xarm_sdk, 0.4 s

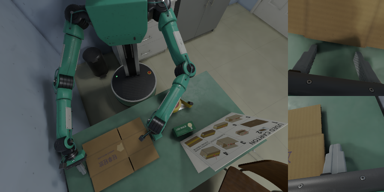R 905 -310 800, 72 27 -64, 35 -94 0, 0. L 736 113 793, 3 -9 -100, -94 -35 0, 70. Base. Camera 860 71 1658, -41 2 -91, 11 99 -3
right.set_servo_cartesian([905.1, -310.4, 800.4, 179.7, -50.4, 20.9])
right.set_gripper_position(0)
left.set_servo_cartesian([735.7, 112.9, 792.9, -179.9, -5.3, -69.7])
left.set_gripper_position(539)
base.move(0.0, 0.0, 0.0)

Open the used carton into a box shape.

right.set_servo_cartesian([905.8, -310.5, 797.6, 179.7, -50.4, 20.9])
right.set_gripper_position(2)
left.set_servo_cartesian([734.7, 113.3, 788.1, -179.8, -5.2, -69.7])
left.set_gripper_position(541)
